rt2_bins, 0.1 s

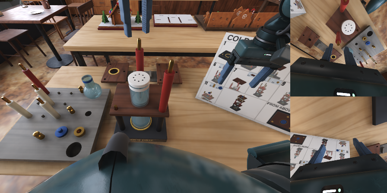R 327 -359 921, -1 1 -100, 34 94 1, 88. L 403 -53 1072, 0 1 -100, -33 94 0, 36. Base. Head -11 49. Camera 106 -15 1175, 64 -12 -76, -19 -98 0

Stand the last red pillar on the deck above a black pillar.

0 128 128 128 128 128 128 50 134 143 131 128 128 128 157 128 128 128 128 128
